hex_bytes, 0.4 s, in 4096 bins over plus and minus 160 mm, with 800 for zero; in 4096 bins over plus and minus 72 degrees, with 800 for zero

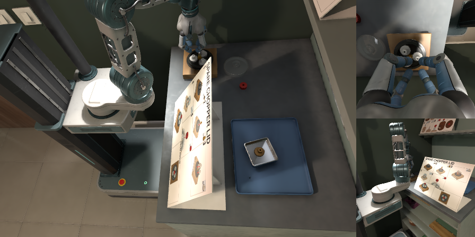R -28 703 739, 0 100 1, -65 0 76, 28, tips 0 -24 157, 24 0 157, 0 23 157, -23 0 157. Base. Camera 828, -11 86 49, 99 13 0

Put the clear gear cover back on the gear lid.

57D4F9809800800800D31800800800800800800800800800800800800800800800
